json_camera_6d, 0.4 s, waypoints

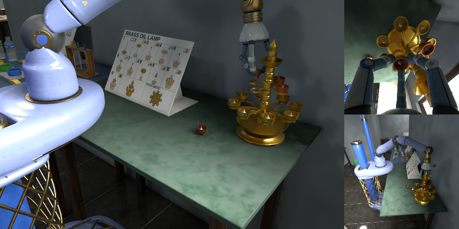R 275 -147 935, 14 96 25, 54 14 -83, 29, tips 0 -24 146, 18 10 146, -20 11 146. Base. Camera 500, 0 -90 -44
{"arm": {"position": [0.275, -0.147, 0.935], "rotation": [0.832, -0.250, 0.496, 0.538, 0.142, -0.831], "gripper": 0.029, "thumb": [0.000, -0.024, 0.146], "index": [0.018, 0.010, 0.146], "middle": [-0.020, 0.011, 0.146]}, "base": [0.000, 0.000, 0.000]}

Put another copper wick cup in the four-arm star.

{"arm": {"position": [0.275, -0.130, 0.943], "rotation": [0.832, -0.251, 0.496, 0.538, 0.142, -0.831], "gripper": 0.014, "thumb": [-0.001, -0.008, 0.138], "index": [0.005, 0.000, 0.138], "middle": [-0.004, -0.002, 0.137]}, "base": [0.000, 0.000, 0.000]}
